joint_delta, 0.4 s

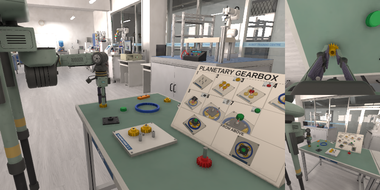R joints -93 92 82 138 83 94 140, 517 131 35, 0 0 -100, -9 -100 0, 20. Torso joints 617. Base. Camera 233 -858 354, 47 84 -27, 87 -49 0

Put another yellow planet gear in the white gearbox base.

R503520453491452518500492 B500500500
